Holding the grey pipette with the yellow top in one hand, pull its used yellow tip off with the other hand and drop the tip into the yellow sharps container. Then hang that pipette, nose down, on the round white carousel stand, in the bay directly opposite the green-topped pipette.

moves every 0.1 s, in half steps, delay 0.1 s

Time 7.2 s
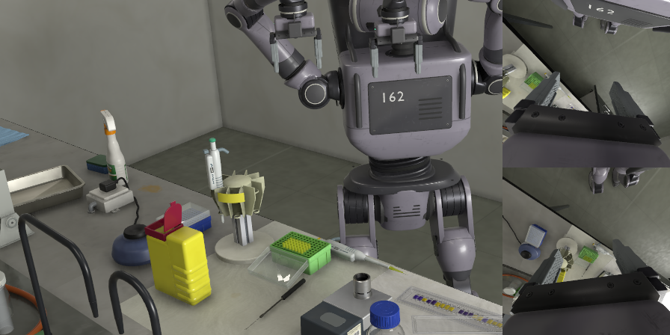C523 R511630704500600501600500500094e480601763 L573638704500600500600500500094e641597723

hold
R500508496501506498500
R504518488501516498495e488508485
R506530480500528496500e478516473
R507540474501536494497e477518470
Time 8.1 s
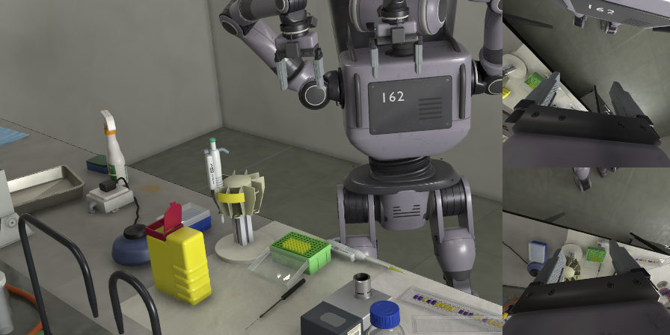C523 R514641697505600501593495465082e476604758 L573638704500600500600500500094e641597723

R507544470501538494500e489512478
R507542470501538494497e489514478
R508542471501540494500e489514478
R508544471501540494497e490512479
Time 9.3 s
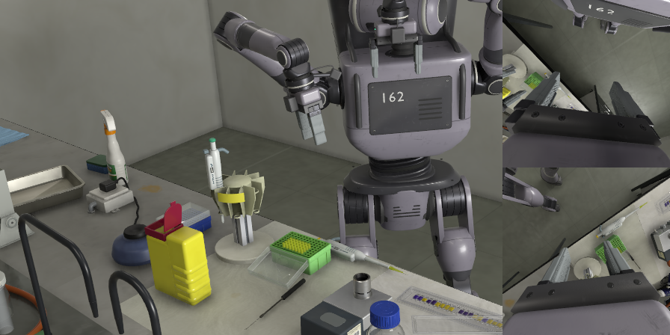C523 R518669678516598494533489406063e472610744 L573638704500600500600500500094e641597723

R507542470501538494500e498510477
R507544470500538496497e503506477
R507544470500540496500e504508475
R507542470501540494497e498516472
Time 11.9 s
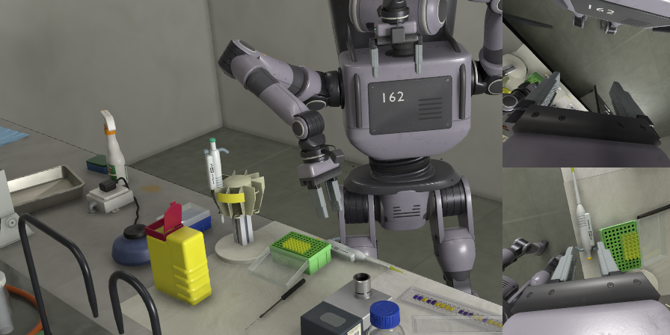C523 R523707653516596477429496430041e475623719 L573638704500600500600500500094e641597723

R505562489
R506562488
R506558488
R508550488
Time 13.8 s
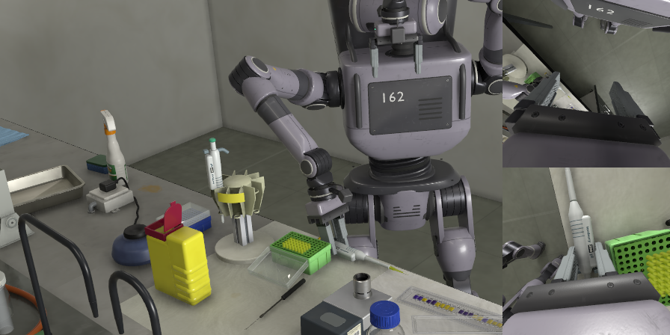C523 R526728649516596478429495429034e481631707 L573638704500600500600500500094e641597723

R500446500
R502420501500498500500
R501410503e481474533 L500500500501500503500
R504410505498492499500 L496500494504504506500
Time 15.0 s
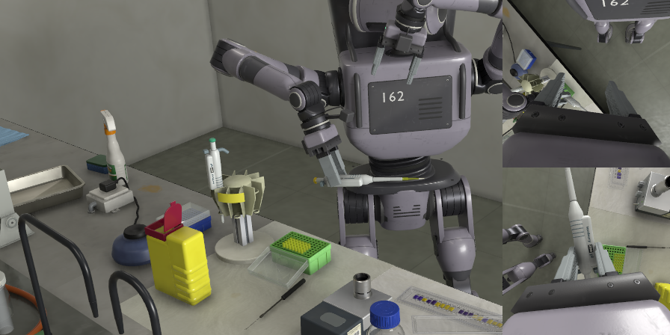C523 R530685656530590470462483409034e469623727 L567637695468593519593535485072e648605710

R514434525484464496500 L486494470515516532495e513538466
R514436525484464496500 L485494472516516531500
R514434525482464495500 L485494472516516531495
R514434525484462496500 L485492472516516531500
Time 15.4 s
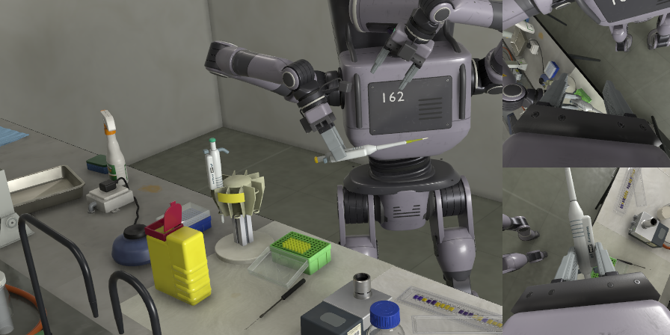C523 R533671662541586469486472405034e464625733 L564635689451580535580557481062e651614702

R514434525484462496500 L487492473515516532495
R516436526484464496500 L487492473517516533500
R516436526484464496500 L488492471518516531495
R513436527483464498500e495508502 L488492471516516531500
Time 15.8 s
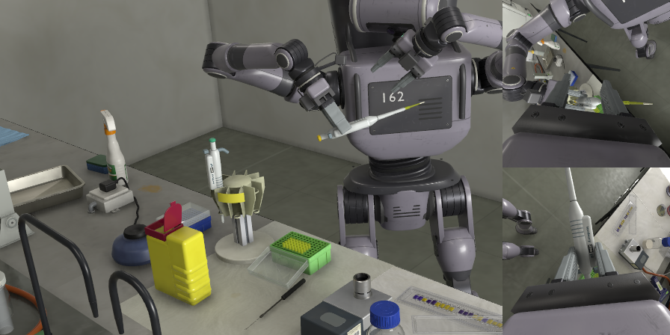C523 R536659666550581470508462408034e462627737 L562634684440565548564574480057e650624695

R513436527482464495500e496506500 L490490472516516531495
R513436527484464496500 L490490472516516531500
R513436527484464496500 L490492472516514531497
R512446524486470497500 L491494478513512527500
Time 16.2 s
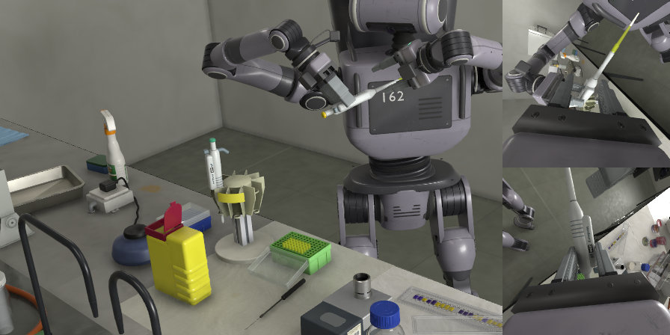C523 R539644672560576476532449420034e461627737 L559632677434541563541590483044e643634691

R509462518490478497500 L495494484510510521500
R506478510494488499500 L496496491
hold
L500500500500500500500
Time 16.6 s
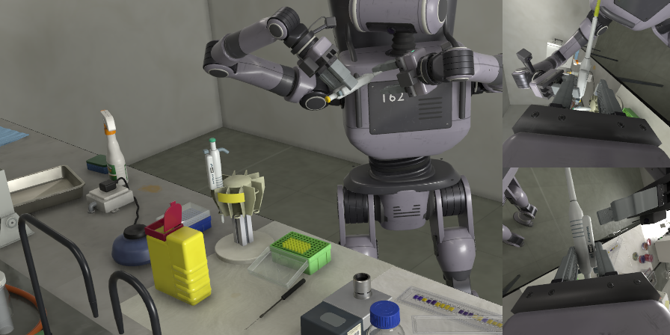C523 R541637675564574480542444429034e462626737 L558631674434530569529595487044e635639690

hold
hold
hold
L489502512
L478504525502500501500
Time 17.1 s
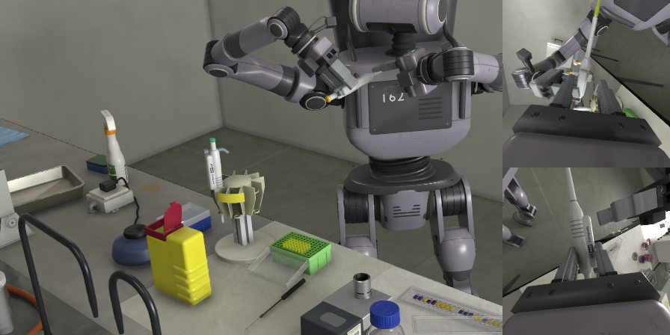C523 R541637675564574479542444429034e462626737 L558631674434529569529595487044e635639690

L471508535
L467510537501500503500
L467510537
L470512532e504500500
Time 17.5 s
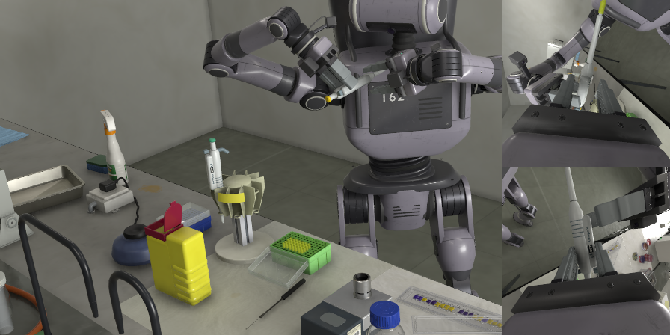C523 R541637675564574479542444429034e462626737 L552633680434528569528595488044e638641689

L476510526
L481508519
L490504511
hold
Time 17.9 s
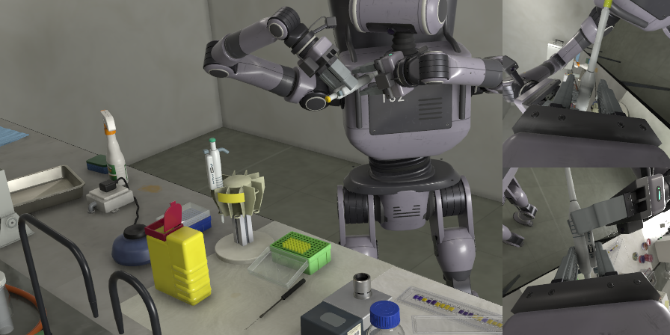C523 R541637675564574479542444429034e462626737 L547635686434528569527595488044e639641689

hold
L500500500500500500460
L500500500500500500460
L500500500500500500460
hold
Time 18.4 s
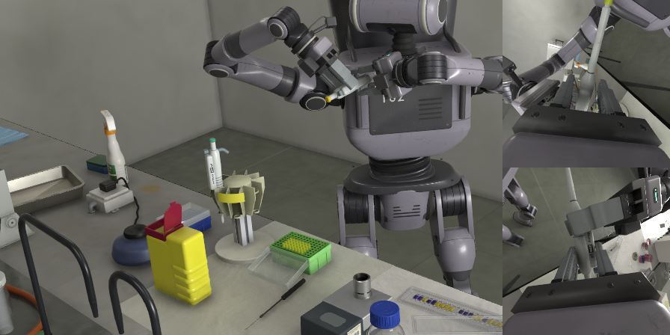C523 R541637675564574479542444429034e462626737 L547635686434528569527595488043e638641689

L500500500500500500470
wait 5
R500498500499500497520
hold
hold
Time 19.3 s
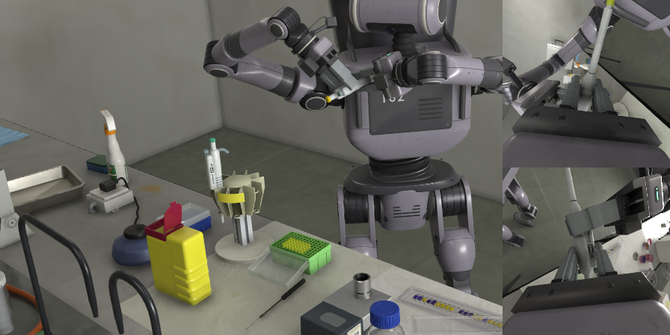C523 R541637675564574480542444429034e462626736 L547635686434529569527595487026e638641689

R498498499500500500500
hold
R500498500
hold
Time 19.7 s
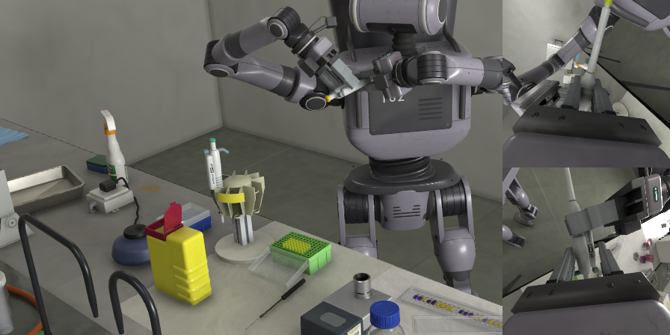C523 R541637675564574480542444428054e463625736 L547635686434528569527595487023e638641689

L500498500
R489490503
R473470509
R457452514 L498498499
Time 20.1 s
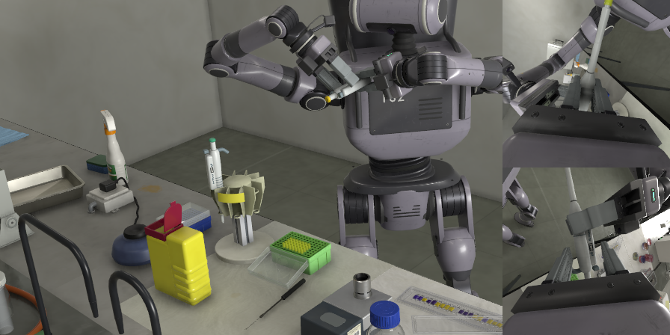C523 R540636676564574480542444428054e462626737 L547635686434528569527595488023e638641689

R446440517498502499500 L499498497500498500500
R451446513498508495497 L497498485498490499500
R467466503498520490500 L492496467496478498500
R484488492497528487500 L486494452496468500500
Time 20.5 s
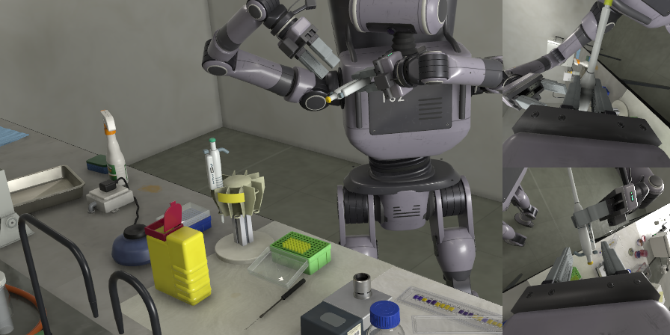C523 R529624678565572476537442427054e461625741 L546635684430529566528595488023e639641689

R493498487497534485500 L484492444494464499500
R496500487495536484495 L485492441494462499500
R494500486495536484500 L486490439494460499500
R494502486495536484500e485526517 L487492437494460499500
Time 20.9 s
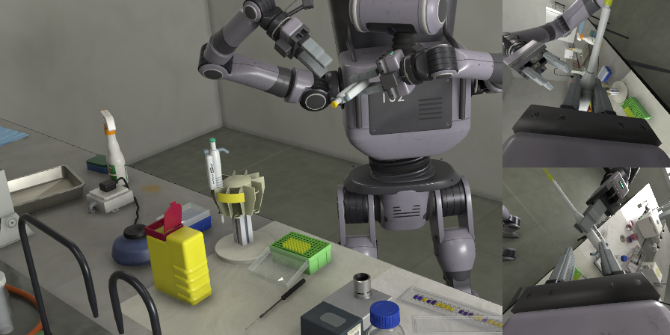C523 R528624676565564458512437423046e458629746 L543633672416532544532595492023e643638689

R494502486497536483500 L486492439496460498500
R491502486496536482495 L486492439496460498500
R492500489496536482500 L489490438494460499500e508470511
R492502489495536484500 L489492438494460499500e504468513
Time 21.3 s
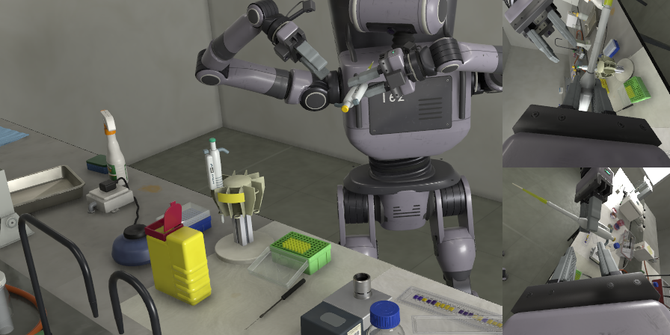C523 R526624673558554440484435426041e455634750 L540631659408534517534594499023e646634690

R491502486497536485500 L489492438494462499500
R491502486496536482495 L491492439494462499500
R490502488496536482500 L491490439495460497500
R489502490496536482500 L491492439495460497500
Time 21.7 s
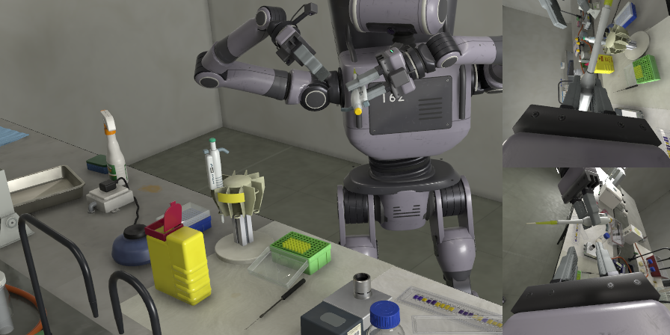C523 R524624670547546424458436435036e453637753 L538630646407535489534594505023e646628693

R489502490496536482500 L491492439494460499500
R490502488497536483495 L493494438494460499500
R490502488497536485500 L495492439495460497500
R490502493497532485500 L496490446496464498500
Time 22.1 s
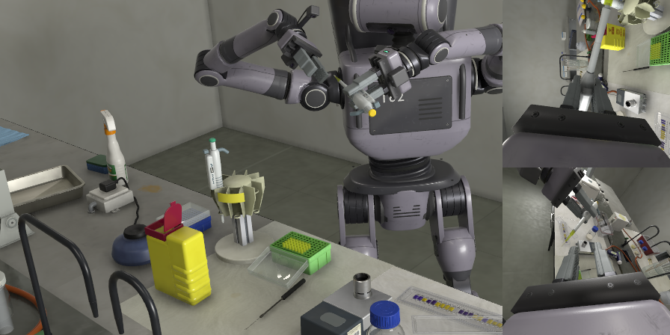C523 R522625668533539414438441449031e453636754 L536628635413535465534594510023e640621697

R491502495497526487500e503490495 L495492457496472500500
R494502495497518492500 L497496471496482500500
L500498487
hold
